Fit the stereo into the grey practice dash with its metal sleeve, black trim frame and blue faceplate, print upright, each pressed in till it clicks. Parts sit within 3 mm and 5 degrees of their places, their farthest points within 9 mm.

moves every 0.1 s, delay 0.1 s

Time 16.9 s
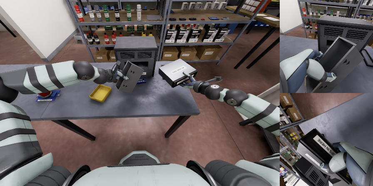C553 R566595363459477588492597522046t508524603i526582606m503584605r489584602e622568257 L475597360573561530551481416049t513490605i517428606m503429605r490429602e399545285

L505509505506485475500
L506510503505484475500
L507513501504483475500t500468492i500517498
L509514498503483475500
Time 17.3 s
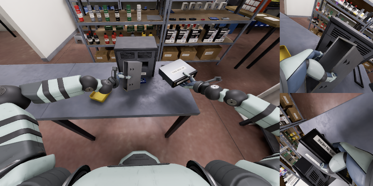C553 R566595363460477588492597522046t508524603i526582606m503584605r489584602e622568256 L477600364581528552559466427049t513490605i517428606m503429605r490428602e397558288

L510515495501482476500
L510512494500481477500
L511509495499481477500
L512506496497481476500
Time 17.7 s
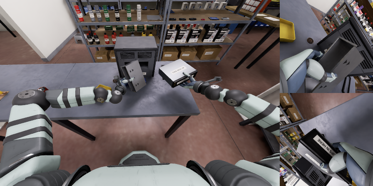C553 R566595363460477588492597522046t508524603i526582606m503584605r489584602e622568256 L481605365568500573562446442049t512490605i517428606m503428605r490428602e402569293

L512503497496482476500
L511502499495482476500
L511501501494483477500
L511500503492483476500
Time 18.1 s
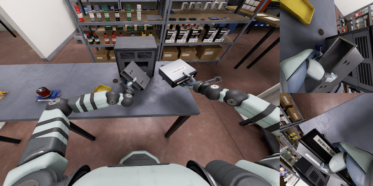C553 R566595363460477588492597522046t508524603i526582606m503584605r489584602e622568256 L486607365543485589552423462049t512490605i517428606m503428605r490428602e412589296

L509497507491485476500
L507497512491487476500
L505496515492489478500
L503495515492492481500
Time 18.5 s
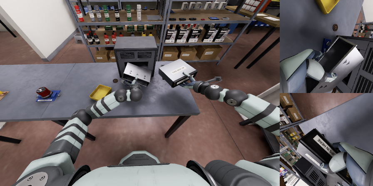C553 R566595363460477588492597522046t508524603i526582606m503584605r489584602e622568256 L489608370516487598527405483049t512489605i518428606m503428605r490428602e427608294

L501496513493495484500
L499498509495497488500
L498498503498498493500
hold
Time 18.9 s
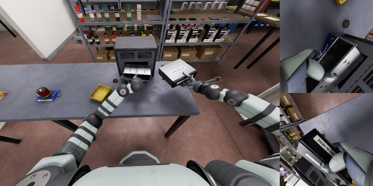C553 R566595363460477588492597522046t508524603i526582606m503584605r489584602e622568256 L490608376505496600505400496049t512489604i518428606m504428605r490428602e437614292

L498497498501500500500
hold
hold
hold
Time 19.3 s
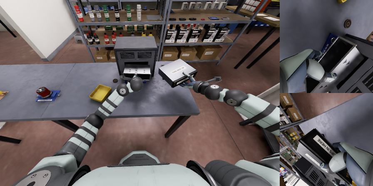C553 R566595363459477588492597522046t508524603i526582606m503584605r489584602e622568256 L490608377504496600503400496049t512489604i518428606m504428605r490428602e438614292

L498497500
L496497503501501499500
L496497504501501498500
L496497504t502469492m500515496r500506500
L497497503
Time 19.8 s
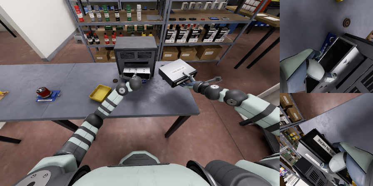C553 R566595363460477588492597522046t508524603i526582606m503584605r489584602e622568256 L489607378505496600502400496049t512489604i518428606m504428605r490428602e437614292

L498497502
L498498503
L498498505
L498498505
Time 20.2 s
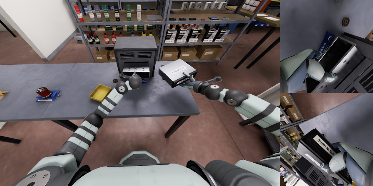C553 R566595363460477588492597522046t508524603i526582606m503584605r489584602e622568256 L488607381505496600501400495049t513489604i517428606m503428605r490428602e438613293

L498498505
L497498503
L495498502
L495498501
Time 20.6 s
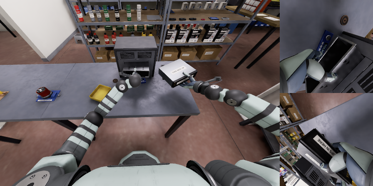C553 R566595362460477588492597522046t508524603i526582606m503584605r489584602e622568256 L488607384505495600502400495049t513489604i517428606m503428605r490428602e438611294

L496498500500499499500
L499498500500497499500
L501498502501496500500
L503498503501496500500
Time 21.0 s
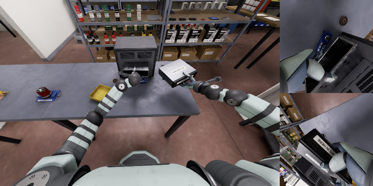C553 R566595362460477588492597522046t508524603i526582606m503584605r489584602e622568256 L487607385503496600501400496049t513489604i518428606m503428605r490428602e438611294

L503498503500496499500
L501498501500497499500
hold
hold
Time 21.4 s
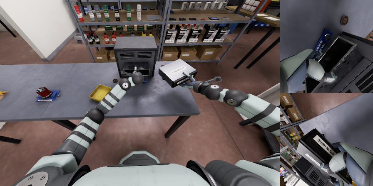C553 R566595362460477588492597522046t508524603i526582606m503584605r489584602e622568256 L488607387497496600501400496049t513489604i518428606m503428605r490428602e440608296

hold
hold
L499498505501500500500
L500498514
L499497520
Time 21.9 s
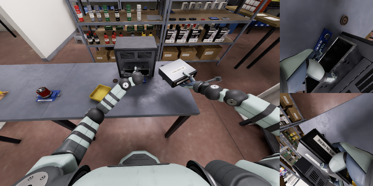C553 R566595362460477588492597522046t508524603i526582606m503584605r489584602e622568256 L488607388497496600501400496049t513489604i518428606m503428605r490428602e440607297

L498497522500500500500
L498497519t500469493m501515497r500506499
L498497514
L499498506
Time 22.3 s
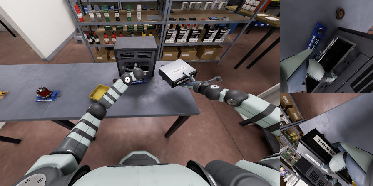C553 R566595362460477588492597522046t508524603i526582606m503584605r489584602e622568256 L488607398497496600502400496049t513489604i518428606m503428605r490428602e444601300

hold
hold
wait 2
Lt500484498i500509500m500508499r500503500
Lt499500500i500500501m500501500r500500501
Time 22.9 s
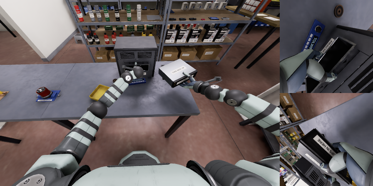C553 R566595362460477588492597522046t508524603i526582606m503584605r489584602e622568256 L488607400497496600502400496049t513490604i518428606m504428605r489428602e445599300

Lt500501500i500499500m500499500r500499500
hold
Lt500500499i500500499m500499500r500499499
Lt500501500i500499500r500499500
Lt500505500i500495500m500496500r500495500
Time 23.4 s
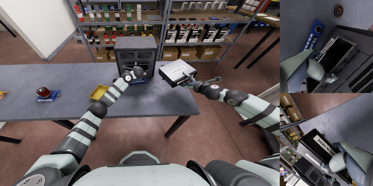C553 R566595362460477588492597522046t508524603i526582606m503584605r489584602e622568256 L488607400497496600502400496053t513492604i518426606m504426605r489426602e445599300

Lt500510500i500492500m500491500r500492500
Lt500510500i500490499m500489500r500492500
Li500491499m500495500r500496500
Li500496499m499500500
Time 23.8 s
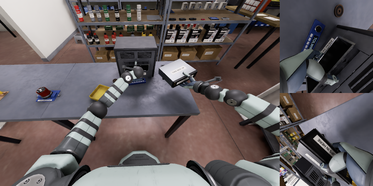C553 R566595362460477588492597522046t508524603i526582606m503584605r489584602e622568256 L488607400497496600502400496070t513500604i518417606m504417605r489419602e445599301

Li500501500m500503500
L498499493m500502500
L499499484i500502500
L499498477i500502500
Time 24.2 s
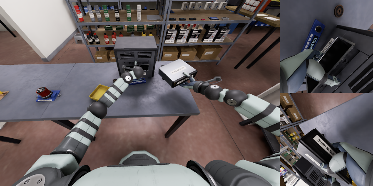C553 R565595362460477588492597522046t508524603i526582606m503584605r489584602e622568256 L488607399497496600502400496075t513503604i518415605m503418605r489417602e445600300

L499497476i500503500
L499498482
L499499490
hold
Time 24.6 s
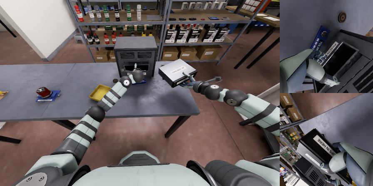C553 R565595363459477588492597522046t508524603i526582606m503584605r489584602e622568257 L488607391497496600502400496073t513503604i518418605m503418605r489417602e441605298

hold
hold
L499498498499500500500t500495500i500505500m500504500r500504500
L499498497t500492500i500508500m500507500r500508500
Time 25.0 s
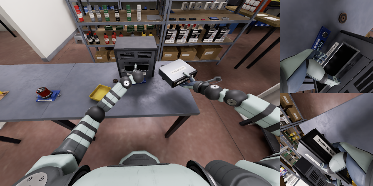C553 R566595363460477588492597522046t508524603i526582606m503584605r489584602e622568256 L488607391497496600502400496072t513503604i518419605m503418605r489418602e441605298

L499499497498499499500t500489500i500510500m500510500r500510500
Lt500494500i500506500m500505500r500506500
L499499498499500500500t500494500i500505500m500505500r500505500
L499499499499500500500t500496500m500501500r500504500
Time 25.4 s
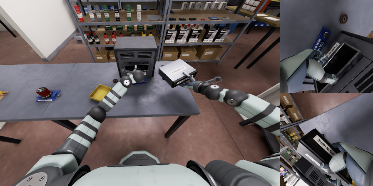C553 R565595363460477588492597522046t508524603i526582606m503584605r489584602e622568256 L488607391496498600501400498053t513493604i518429605m504427605r489427602e443605298

L500499500498500499500t500484499i500509500m500505500
L500498500t500499500i500501500m500502500
L499498503m500502500
L498498508500499500500
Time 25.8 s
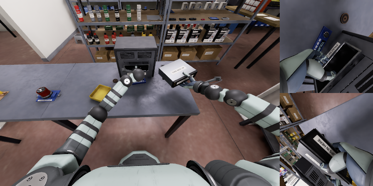C553 R565595363460477588492597522046t508524603i526582606m503584605r489584602e622568256 L489607391496501600501400501041t513485604i518434605m504431605r489431602e444605298

L498498512
L498498514
L498499514
L498498513
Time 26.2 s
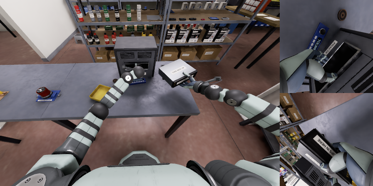C553 R566595363460477588492597522046t508524603i526582606m503584605r489584602e622568256 L488607398495501600501400501046t513490604i518432605m504431605r489431602e447601300

L498498513
L498498512
L498498511
L498498514
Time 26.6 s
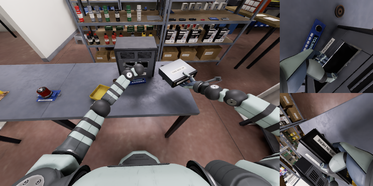C553 R566595363460476588492597522046t508524603i526582606m503584605r489584602e622568258 L488607403495502600501400502046t513490604i518431605m504432604r489431602e450597303

L497499514
L497499514t499501501
Li499501501m499500502
hold
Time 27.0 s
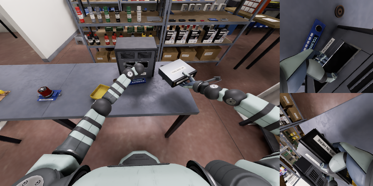C552 R566595364459476588492597522046t508524603i526582606m503584605r489584602e622568260 L488607405495502600501400502046t513489604i518431605m504431604r489431602e451595305

R497498503502500502500 L497499513501501499500t498503500i499499501m499498502r500498500
R489500503502501506500 L498499504501502499500t498507500i499494501m499494502r500495500
R477503502503502510500 L497499495502504499500t498513500i499489501m499489502r500491500
R462505499505504510500 L490499486503510499500t499515499i499485499m498484500r500490500
